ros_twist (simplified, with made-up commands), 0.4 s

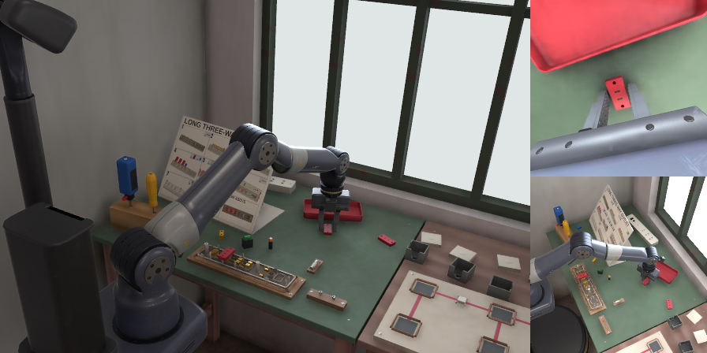R 660 -198 15, 0 0 -100, 39 -92 0, 31. Base. Camera -666 -685 882, 79 42 -45, 48 -87 3

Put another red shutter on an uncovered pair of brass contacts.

twist: {linear: {x: 0.000, y: 0.001, z: 0.007}, angular: {x: 0.00, y: 0.00, z: 0.00}}
gripper: {position: 0.019}
cmd_vel: {linear: {x: 0.000, y: 0.000}, angular: {z: 0.000}}
